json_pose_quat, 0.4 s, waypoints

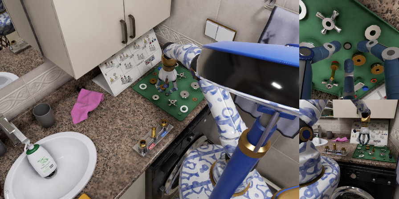R 573 103 78, -1 0 -100, 82 57 -1, 32, tips 0 -24 147, 21 12 147, -21 12 147. Base. Camera -260 428 1071, 61 -17 -77, -26 -97 1
{"arm": {"position": [0.573, 0.103, 0.078], "rotation": [0.005, -0.462, -0.887, 0.001], "gripper": 0.032, "thumb": [0.000, -0.024, 0.147], "index": [0.021, 0.012, 0.147], "middle": [-0.021, 0.012, 0.147]}, "base": [0.000, 0.000, 0.000]}

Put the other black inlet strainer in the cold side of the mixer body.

{"arm": {"position": [0.594, 0.089, 0.070], "rotation": [0.000, -0.490, -0.872, 0.000]}, "base": [0.000, 0.000, -0.001]}
